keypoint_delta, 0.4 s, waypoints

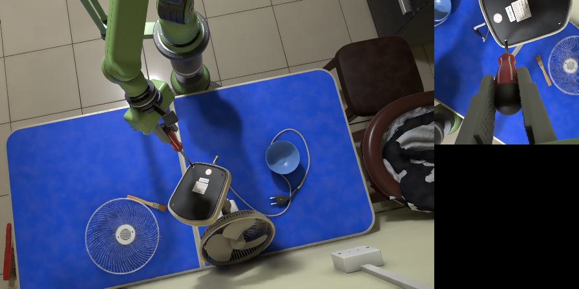R -111 806 174, 27 89 -37, -48 -21 -85, 24. Camera 1193, 0 98 19, 100 0 0

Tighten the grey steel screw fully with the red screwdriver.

R498502496501487473507511534
